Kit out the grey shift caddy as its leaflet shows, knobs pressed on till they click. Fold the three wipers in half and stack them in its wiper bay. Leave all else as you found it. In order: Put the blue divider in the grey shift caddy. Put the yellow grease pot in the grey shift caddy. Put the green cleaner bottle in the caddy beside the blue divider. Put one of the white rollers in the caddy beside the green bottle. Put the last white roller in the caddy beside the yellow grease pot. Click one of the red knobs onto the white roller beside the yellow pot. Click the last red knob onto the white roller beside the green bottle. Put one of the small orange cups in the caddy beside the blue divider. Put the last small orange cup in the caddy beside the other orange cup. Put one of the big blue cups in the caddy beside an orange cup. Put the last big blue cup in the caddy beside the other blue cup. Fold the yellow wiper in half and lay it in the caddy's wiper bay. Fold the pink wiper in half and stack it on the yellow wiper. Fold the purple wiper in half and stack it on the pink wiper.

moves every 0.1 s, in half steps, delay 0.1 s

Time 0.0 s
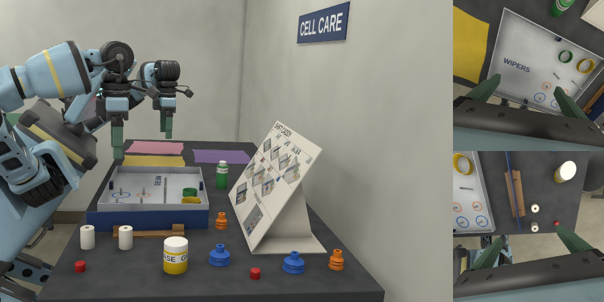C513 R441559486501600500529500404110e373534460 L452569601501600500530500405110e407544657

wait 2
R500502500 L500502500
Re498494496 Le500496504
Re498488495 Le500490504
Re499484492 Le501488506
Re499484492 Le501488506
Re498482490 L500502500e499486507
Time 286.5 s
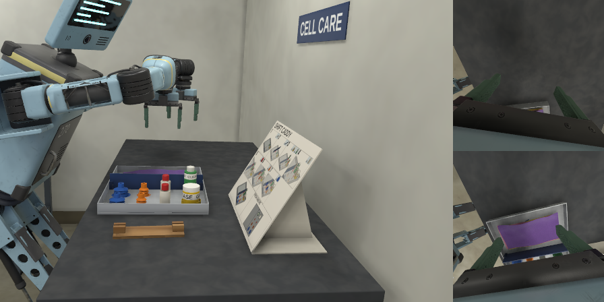C513 R447570630500600500599500511108e436526555 L457568690501600500597499476110e401533740

hold
hold
hold
hold
hold
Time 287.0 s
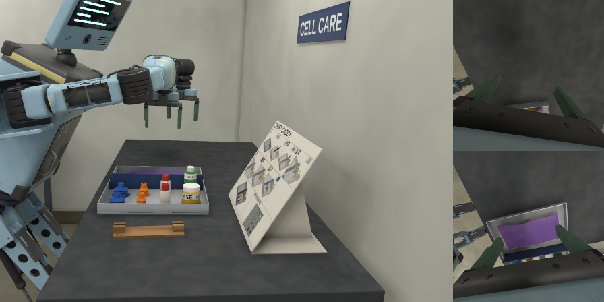C513 R447570630500600500599500511108e436526555 L457568690501600500597499476110e401533740

hold
hold
hold
hold
hold
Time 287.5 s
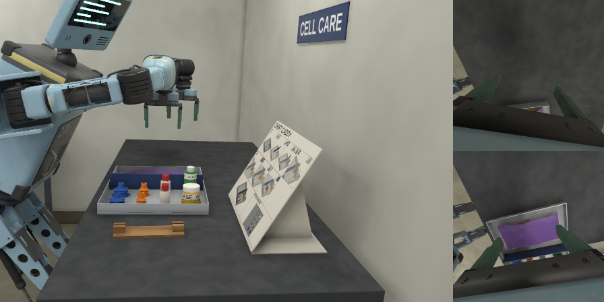C513 R447570630500600500599500511108e436526555 L457568690501600500597499476110e401533740

done
